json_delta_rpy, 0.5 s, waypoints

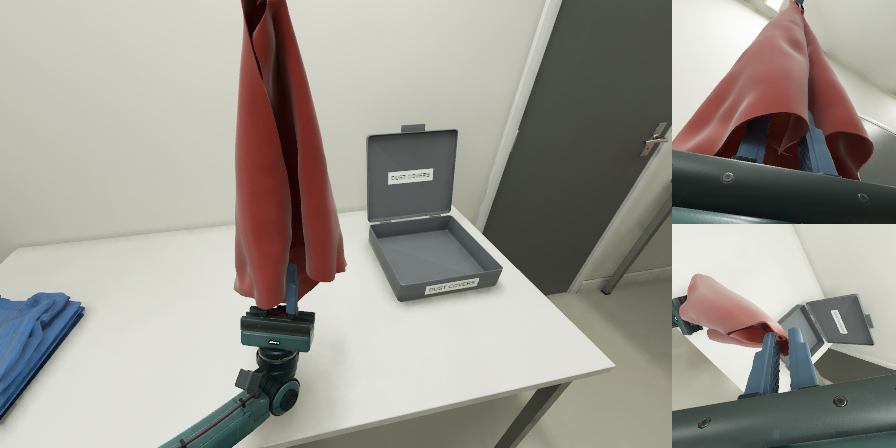R 498 -23 1495, 55 -6 -83, 79 -28 55, 11. L 469 -1 1123, 39 -14 91, -31 -95 -2, 25. Base. Head -11 34. Camera 116 -18 1450, 81 -16 -57, -20 -98 0

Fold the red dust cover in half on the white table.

{"right": {"position": {"x": 0.0, "y": 0.0, "z": 0.1}, "grip": 0.05}, "left": {"position": {"x": -0.1, "y": -0.1, "z": 0.0}, "rotation": {"roll": 0.0, "pitch": 0.2, "yaw": 0.1}, "grip": 0.00}, "base": {"forward": 0.1, "left": 0.2, "turn_left": 0.0}, "head": {"pan": -0.1, "tilt": 0.2}}
